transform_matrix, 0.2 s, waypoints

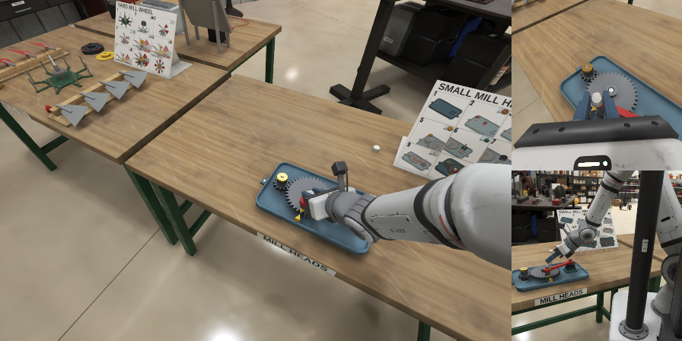R 259 521 119, 5 76 -64, 100 -7 0, 23. Base. Head 65 49. Camera -44 221 669, 28 60 -75, 91 -42 0
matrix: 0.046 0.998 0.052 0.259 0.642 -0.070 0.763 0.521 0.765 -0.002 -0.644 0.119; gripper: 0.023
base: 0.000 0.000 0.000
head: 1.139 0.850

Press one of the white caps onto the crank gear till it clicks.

matrix: 0.048 0.997 0.053 0.260 0.641 -0.072 0.764 0.534 0.766 -0.003 -0.643 0.112; gripper: 0.012
